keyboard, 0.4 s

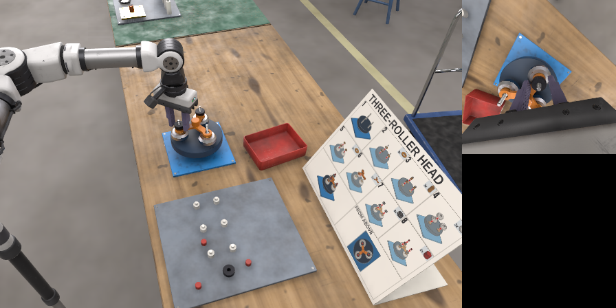R -144 735 822, 0 100 0, -91 0 42, 36. Base. Camera 842, 0 72 69, 100 -1 0

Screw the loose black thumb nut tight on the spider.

> q46
